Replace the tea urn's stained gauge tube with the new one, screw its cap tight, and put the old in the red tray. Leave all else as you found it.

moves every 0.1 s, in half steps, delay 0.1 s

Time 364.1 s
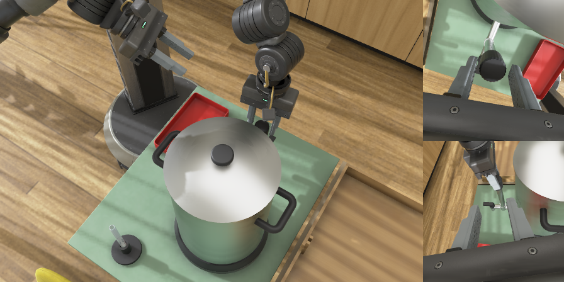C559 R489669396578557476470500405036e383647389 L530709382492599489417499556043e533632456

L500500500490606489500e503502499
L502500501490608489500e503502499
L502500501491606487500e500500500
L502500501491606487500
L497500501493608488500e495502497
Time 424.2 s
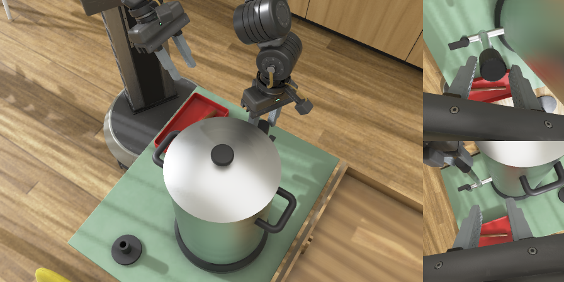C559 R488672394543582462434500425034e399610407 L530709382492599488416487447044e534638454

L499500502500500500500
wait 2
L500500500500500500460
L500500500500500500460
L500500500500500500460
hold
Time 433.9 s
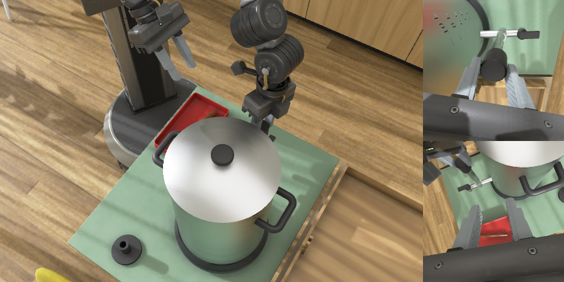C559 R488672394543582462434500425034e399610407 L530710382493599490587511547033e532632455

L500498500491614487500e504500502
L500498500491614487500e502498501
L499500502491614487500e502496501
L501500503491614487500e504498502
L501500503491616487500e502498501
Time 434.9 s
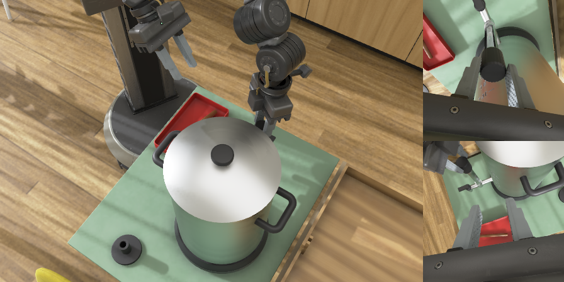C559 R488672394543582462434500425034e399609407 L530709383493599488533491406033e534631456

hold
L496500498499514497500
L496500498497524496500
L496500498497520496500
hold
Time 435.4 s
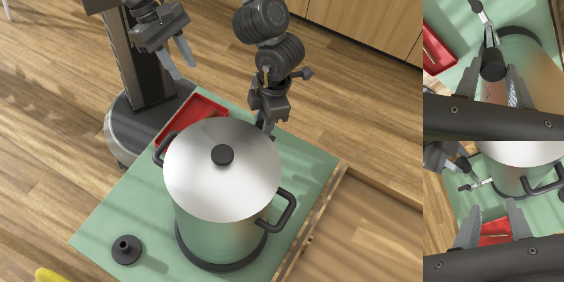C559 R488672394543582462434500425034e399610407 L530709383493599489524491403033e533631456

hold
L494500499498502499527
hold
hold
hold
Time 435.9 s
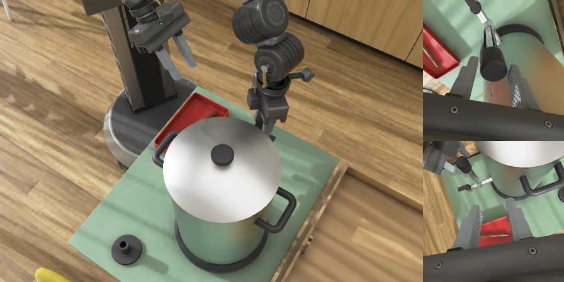C559 R488672394543582462434500425034e399610407 L530710383493599489520490403055e533630456

L502494501
L502474501
L502452501e490482506
L501444507497500501500e504474515
L502450519492500503500
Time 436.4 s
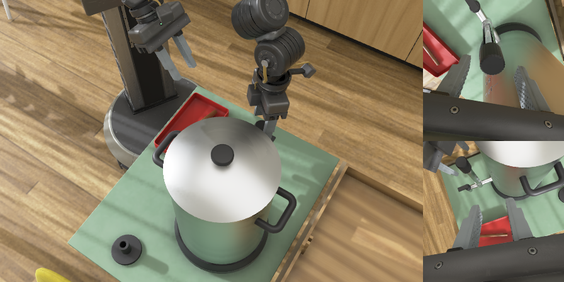C559 R488672394543582462434500425034e399610407 L530703383493599488520490403060e533627458

L510462536485500504500
L515470552475500506500
L516472563468500507500
L515472567465500508500
L509476560470500508500
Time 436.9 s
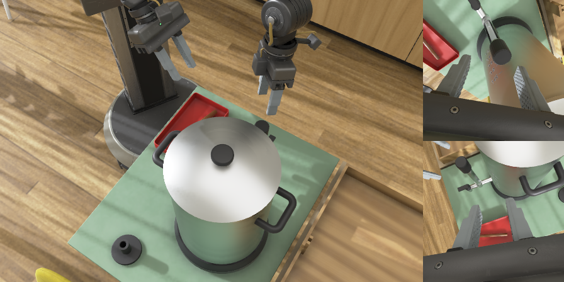C559 R488672394543582462434500425034e399610407 L533694394489594468521471407060e560619479

L506482547477500507500
L501492525
L501498507
L499500497500502500500
hold
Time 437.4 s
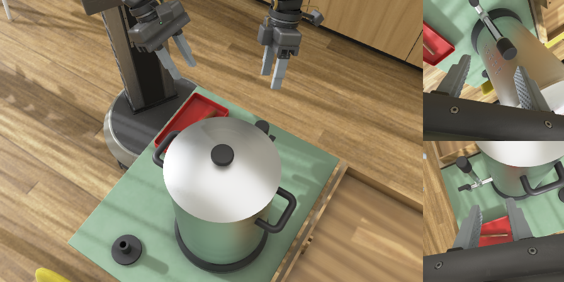C559 R488672394543582462434500425034e399610407 L534691402486589456522459411060e569619489

hold
L501500503
hold
hold
hold
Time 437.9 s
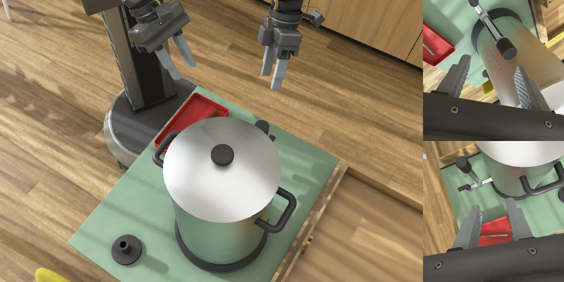C559 R488672394543582462434500425034e399610407 L534691402486589456521459411060e569619489

hold
hold
hold
hold
hold
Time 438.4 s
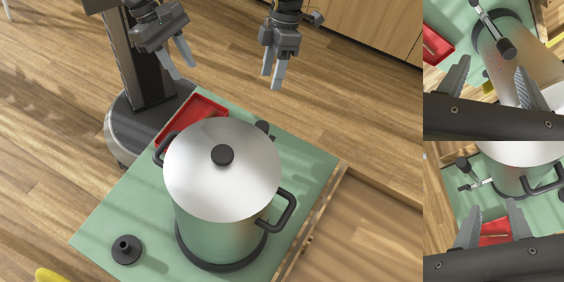C559 R488672394543582462434500425034e399610407 L534691402486589456521459411060e569619489

hold
hold
hold
hold
hold
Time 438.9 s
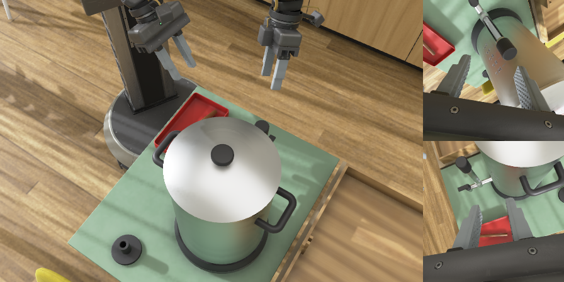C559 R488672394543582462434500425034e399610407 L534691402486589456521459411060e569619489

done
